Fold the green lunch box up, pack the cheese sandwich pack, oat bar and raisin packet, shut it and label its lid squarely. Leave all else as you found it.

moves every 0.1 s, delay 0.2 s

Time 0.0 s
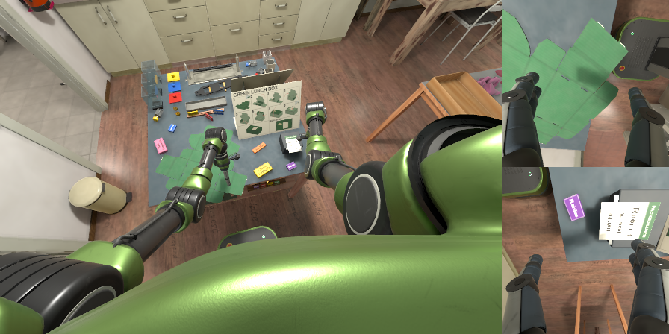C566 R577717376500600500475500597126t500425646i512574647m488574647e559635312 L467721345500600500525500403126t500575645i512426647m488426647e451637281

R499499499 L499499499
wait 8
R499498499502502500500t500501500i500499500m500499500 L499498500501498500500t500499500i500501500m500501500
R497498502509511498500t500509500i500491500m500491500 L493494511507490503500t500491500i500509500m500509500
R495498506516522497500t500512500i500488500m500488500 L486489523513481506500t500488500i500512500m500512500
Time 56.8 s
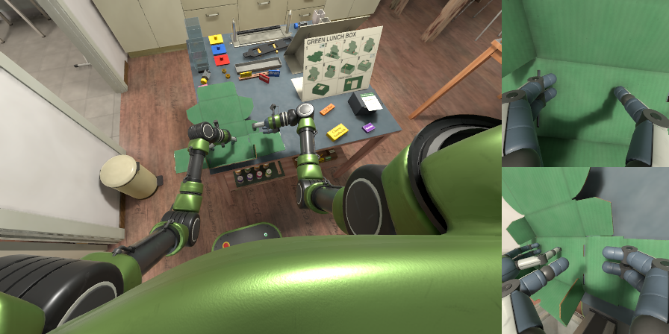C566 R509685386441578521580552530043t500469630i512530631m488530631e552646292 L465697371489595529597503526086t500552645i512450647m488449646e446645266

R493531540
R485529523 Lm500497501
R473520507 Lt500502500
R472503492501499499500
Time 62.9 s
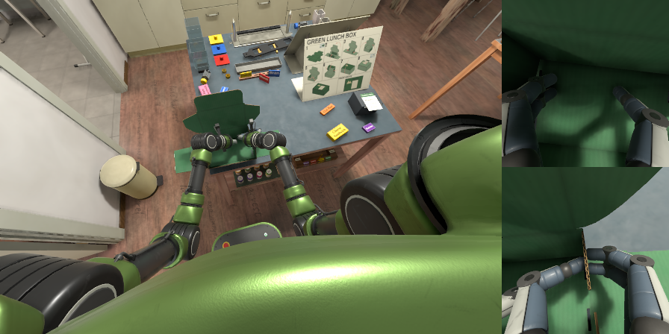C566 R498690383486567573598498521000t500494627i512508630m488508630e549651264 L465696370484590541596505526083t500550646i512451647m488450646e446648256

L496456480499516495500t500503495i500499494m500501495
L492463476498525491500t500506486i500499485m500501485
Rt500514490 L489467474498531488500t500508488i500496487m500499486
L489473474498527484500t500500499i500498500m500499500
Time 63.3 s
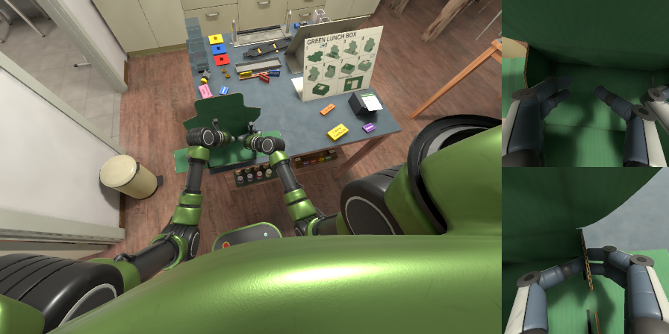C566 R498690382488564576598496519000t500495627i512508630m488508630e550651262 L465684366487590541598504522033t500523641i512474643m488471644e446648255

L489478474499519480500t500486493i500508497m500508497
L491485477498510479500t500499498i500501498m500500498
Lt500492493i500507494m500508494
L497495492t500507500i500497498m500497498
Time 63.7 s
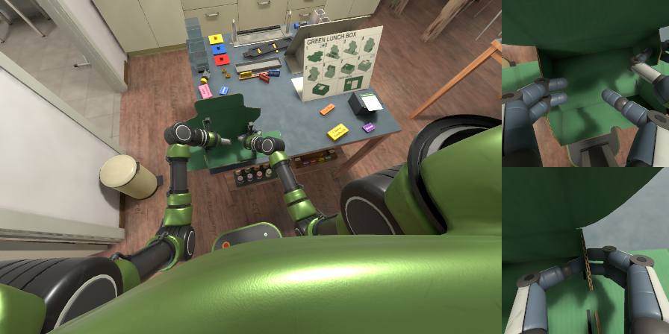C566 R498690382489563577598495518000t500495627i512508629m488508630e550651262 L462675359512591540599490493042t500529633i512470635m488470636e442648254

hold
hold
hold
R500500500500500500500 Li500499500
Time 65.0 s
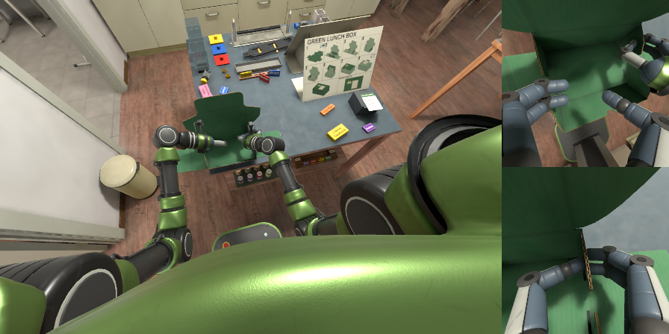C566 R498690382489563577598495518000t500494627i512508630m488508630e550651261 L461672354528588538596474491043t500531630i512470630m488470631e441649252

L493504480497492474500
L496514487498495483500
L498517499
L497514509
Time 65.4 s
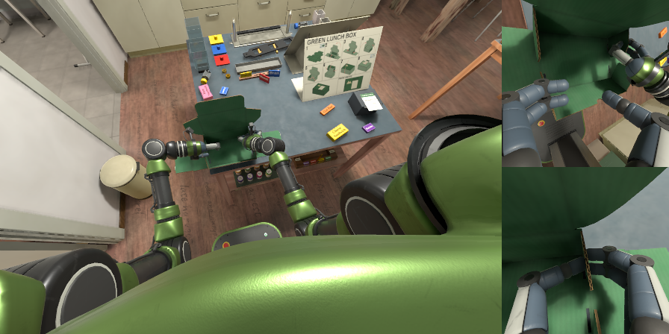C566 R498691382489564576598495518000t500494627i512508629m488508630e550651262 L459672348548579538585448500043t500531630i512470630m488470631e440650246

L496509516
L495508519
L495510522499495498500
Rt500513492i500485490m500483488 L495512525497488496500m500495502
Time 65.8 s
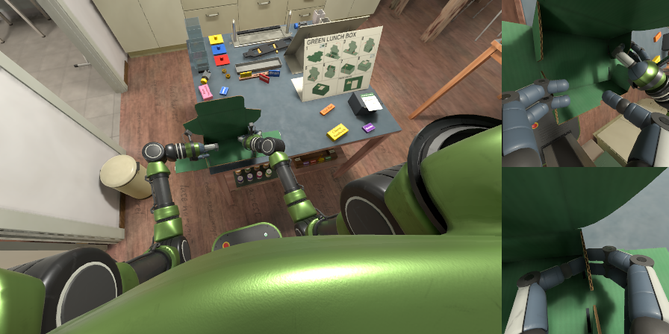C566 R498691382489564576598495518000t500494627i512507629m488508630e550651262 L458675351551577538583444502042t500531630i512470630m488473629e440650246

L495514528495481493500
L495515529494477492500m500494502
L496513523495480493500m500493503
hold
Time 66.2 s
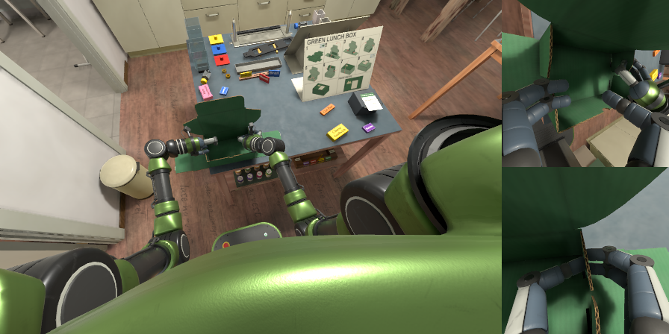C566 R498691382489564576598495518000t500494627i512507629m488508630e550651262 L456678359549576542580441513042t500531630i512470630m488474629e439649250

L499505506m500493503
L500503502500497499500m500494502
hold
Li500499501
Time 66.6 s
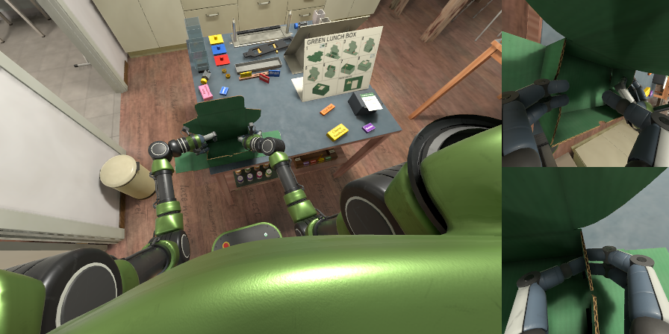C566 R498691382489564576598495518000t500494627i512507629m488508630e550651262 L455680363547576546574438526043t500531630i512471630m488471631e439649250

hold
Li500498501
hold
Li500498502
hold
Li500497502
hold
R500504499t500507497i500492495m500490494 Lm500495501
R500500499t500501500i500499500m500499500
R499496497495499504500t500499500i500501500m500501500 Li500496502
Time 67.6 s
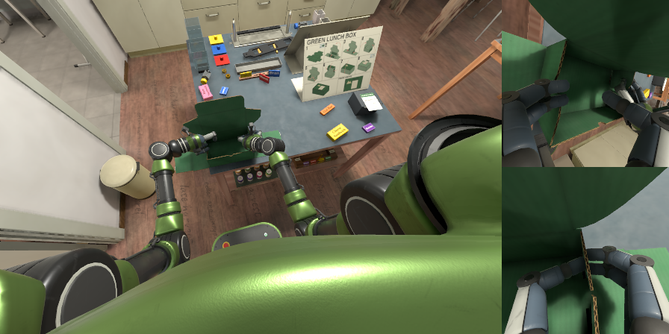C566 R498691382489564576598495518000t500494627i512507629m488508630e550651262 L455680364546576547574438527043t500531630i512471630m488470631e439649250

R497491492488496509500t500497500i500502500m500502500
R496486487481494515500t500496499i500503499m500503499
R494481483477492518500t500491500i500508500m500507499
R494480483475492520500t500483501i500517500m500515499 Li500495502
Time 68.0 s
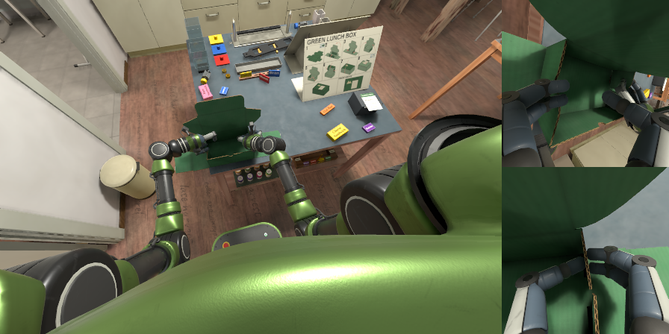C566 R498690381486567573598499519001t500492628i512510630m488510631e550651262 L455680363546576547574438527043t500531630i512472630m488469631e439649249

R493480485474492521500t500481502i500518501m500517500 Lm500497501
R493481488474494522500i500512501
R493482491474496522500 Li500494502m500498501
R494482493475498522500i500502500
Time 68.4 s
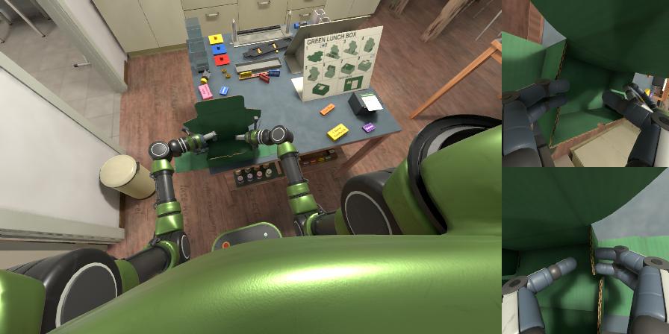C566 R496685376466578553594524524030t500476629i512524630m488523630e549651266 L455680363546576547574438527044t500531630i512472630m488469631e439649249

R494482495475499523500
R494489496479500519500 Li500494502m500499501
R494501497486500513500
R493509497 Li500494502
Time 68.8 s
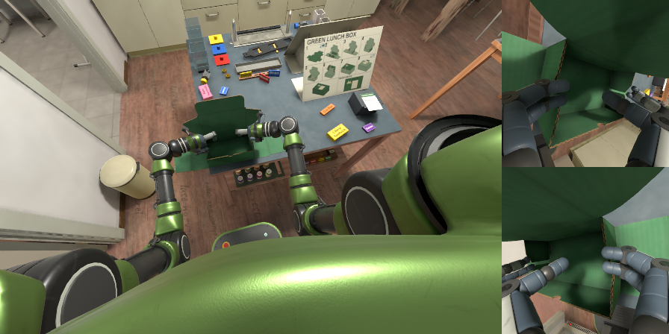C566 R493679373446579530584552517043t500470629i512529631m488530630e549650274 L455680363546576547574438527044t500531630i512471630m488469631e439649249

R491511497 Li500493502
R491508497 Lm500499500
R493506497m500501501
hold
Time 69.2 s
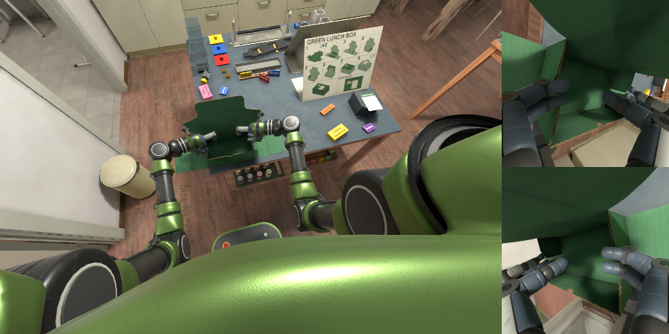C566 R491680372437575521578562510042t500470629i512529630m488529630e549650276 L455680363546576547574438527044t500531630i512471630m488469631e439649249

Ri500503502m500504502 Lm500499500
Ri500504502m500505502 Lm500499500
R499505499m500506502 Lm500499500
Ri500505502m500506502 Lm500500501
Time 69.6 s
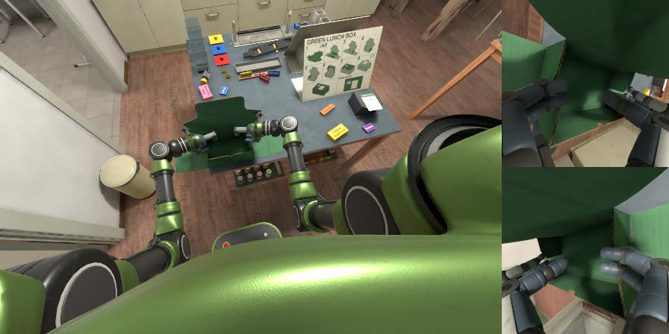C566 R489680372437575521578562510040t500470629i512527629m488526629e548650277 L455680363546576547574438527044t500531630i512470630m488469631e439649250

Ri500505503m500507503 L501495500500501499500i500495503m500500501
R499507499 L502482500500502499500m500501500
Ri500506503m500507503 L496474499500503499500m500500499
Rm500507502 L486472497i500500499
Ri500508503m500507502 L469481492498504501500i500504498
L451493485495507504500i500504498
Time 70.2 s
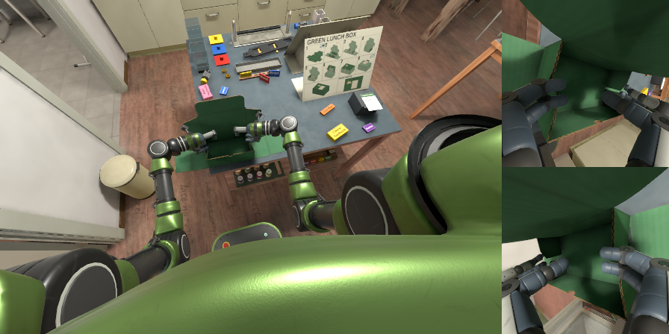C566 R489680372438576521578562510041t500470629i512527630m488528631e548650276 L455677363547575546574438526046t500531630i512466633m488470631e439649250

Ri500509503 L438505481492509506500
Rm500508501 L430515481490509507500
R500507498i500510503 L429524484490505505500
Rm500508502 L431532490490499502500m500501500
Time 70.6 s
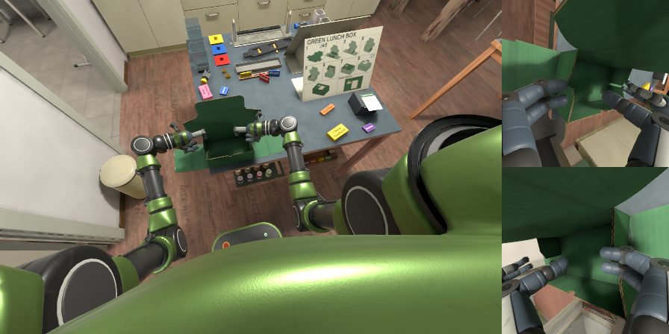C566 R489680372438576521578561510041t500470629i512527630m488528631e548650277 L443673360547578540577441524044t500531630i512469631m488470630e435648254

Ri500511504 L433538494491493500500
Rm500507502 L434542497491490499500
Ri500511504 L446536498493491499500
L465524499
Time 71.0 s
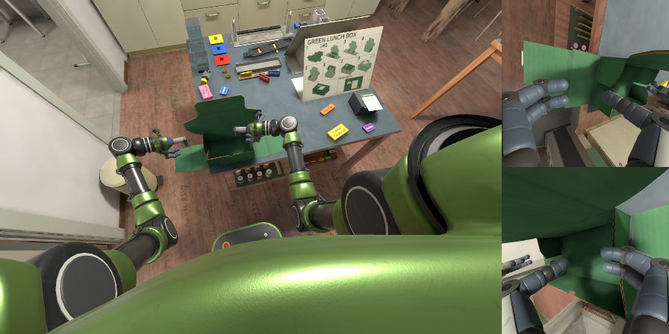C566 R489680372438576521578561510042t500470629i512528630m488530631e549650276 L421682356546583531579446528044t500531630i512469631m488470630e427646260

Ri500512504 L483512500498497500500
hold
hold
Ri500512504m500506501
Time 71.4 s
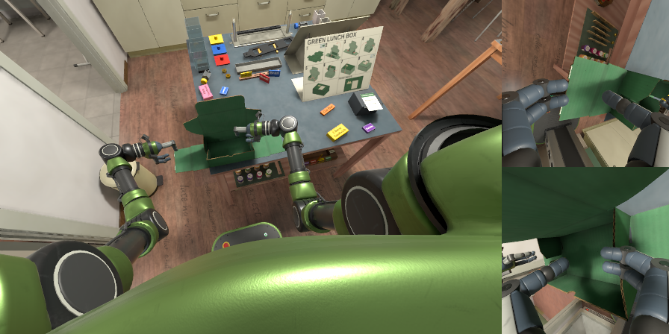C566 R489680372438576521578561510042t500470629i512528630m488530631e549650276 L408691355545584530576447537044t500531630i512469631m488470630e421643264

Ri500513504
hold
L502514500501500499500
Rm500505501 L504536501502500496500
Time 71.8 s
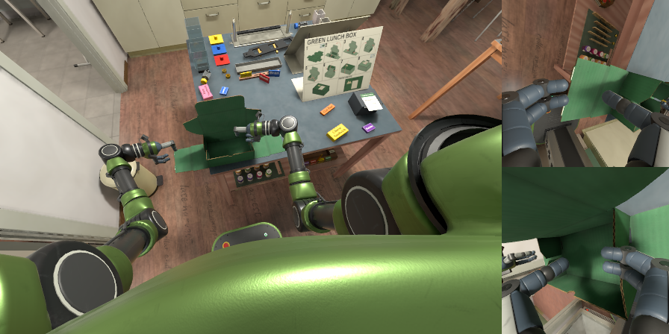C566 R489680372438576521578561510043t500470629i512529630m488530631e549650276 L407691356544585530576447538044t500531630i512469631m488470630e421643264

Ri500513504 L514542503502501495500
L529531505502504496500
L533505506502504499500
L527479504503503500500
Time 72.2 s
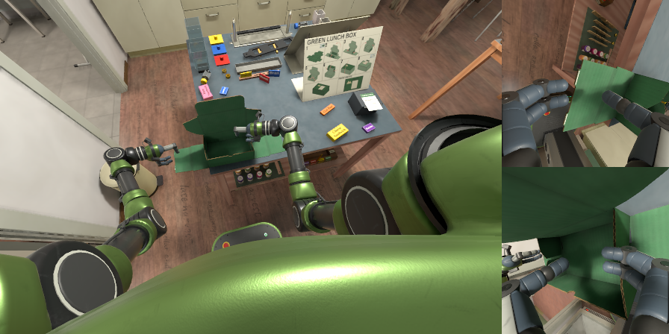C566 R489680372438576521578561510043t500470629i512529630m488531631e549650276 L408699356547583531574444537044t500531630i512469631m488470630e419642266

Rm500504500 L515460502503501500500
L508449501504499500500
Ri500513505m500504501 L511445501506500498500
L520442502511501495500
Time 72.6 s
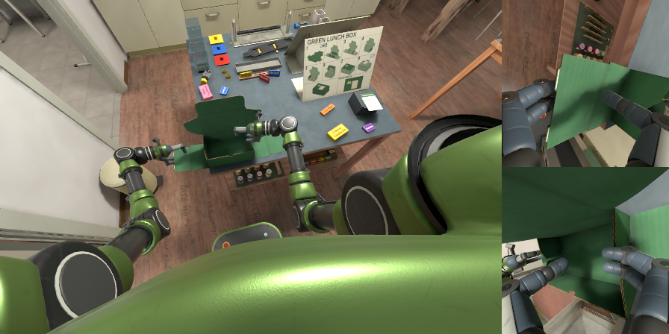C566 R489680372438576521579561510043t500470629i512529630m488530631e549650276 L416697357549581531575442533044t500531630i512469631m488470630e423643264

L532444504514503493500
L543448506514505494500
L550456508514504494500m500501500
Rm500503501 L554464509513501494500
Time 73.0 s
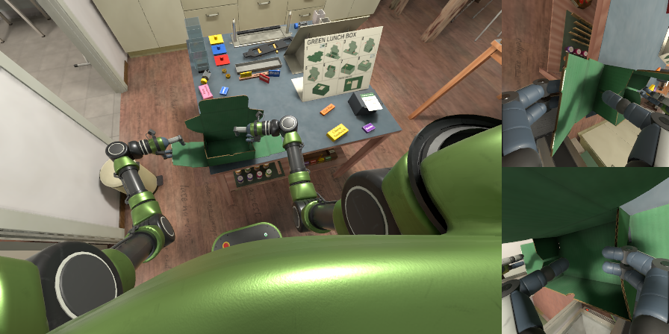C566 R489680372438576521579561510043t500470629i512530631m488530630e549650276 L421680358552576538573437527044t500531630i512469631m488469631e427646260

L555474510511497493500
L555483511509496493500
L554492512507495496500
Ri500512504 L554500512505495500500m500502500
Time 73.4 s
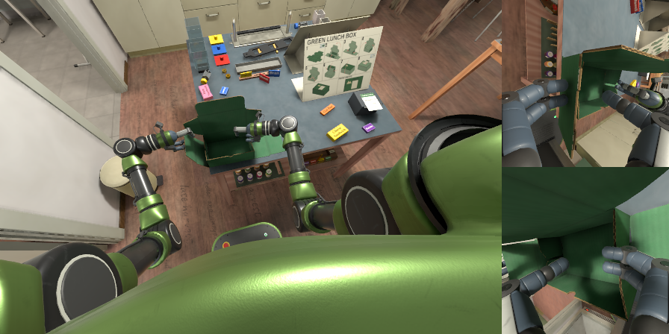C566 R489680372438576521579561510043t500470629i512530631m488530631e549650276 L437667361557567547570430516044t500531630i512470631m488469631e432648256

L550511511503496505500
L545520509501497508500
Rm500503501 L536525507499499509500
L526525505499500509500
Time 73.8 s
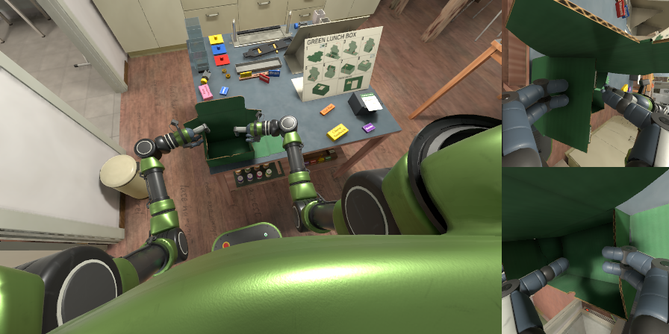C566 R489680372438576521579561510043t500470629i512530631m488530631e549650276 L453666365555563554568428515044t500531630i512470631m488470630e438649251

L515519503499500507500m500500501
hold
L498498500500500498500
L488482498502500492500m500498501
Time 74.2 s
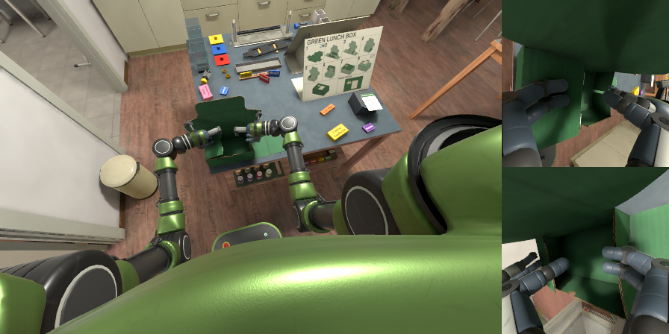C566 R489680372438576521579561510043t500470629i512530631m488530631e548650276 L462673367548569554574435516043t500531630i512470631m488471630e440649250

L472471493502501488500t500506505i500495505m500491506
L454468488501502486500m500490507
L446475486500503487500m500490506
Ri500512503m500504501 L448486487499503490500
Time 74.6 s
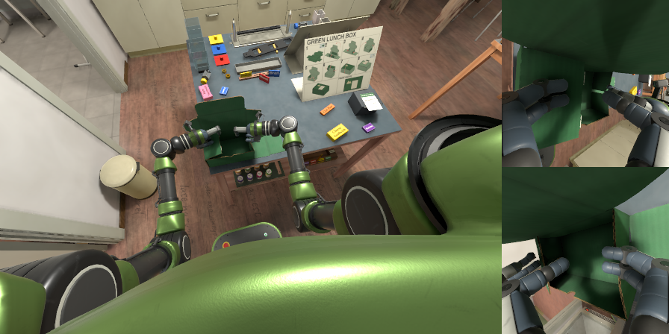C566 R489680372438576521578561510043t500470629i512530631m488529631e548650276 L460670366551566554571432516046t500532631i512468632m488469632e439649250

L454497489499503492500m500496502
L459503490499503494500m500498501
Rm500505501 L461506492499501495500m500499500
L462508492499499496500m500502499
